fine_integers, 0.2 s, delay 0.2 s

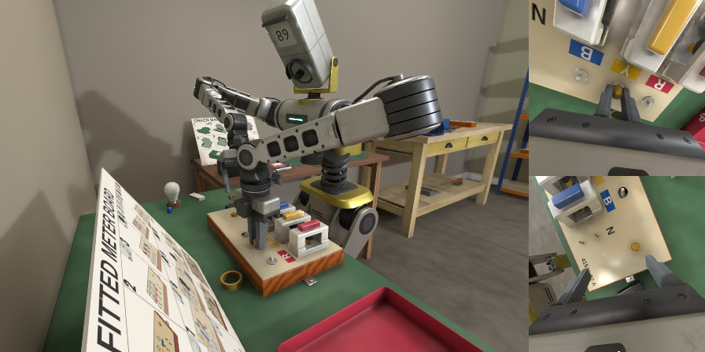R 310 8 913, 7 39 -92, 98 -18 0, 98. L 380 225 857, 0 1 -100, -18 98 1, 17. Base. Camera 621 705 1183, -46 -84 -29, -87 49 -2
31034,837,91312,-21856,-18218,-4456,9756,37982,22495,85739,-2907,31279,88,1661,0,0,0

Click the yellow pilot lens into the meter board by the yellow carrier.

31056,840,91301,-21856,-18217,-4458,9756,37987,22487,85838,-2893,31294,107,3161,-3,7,2
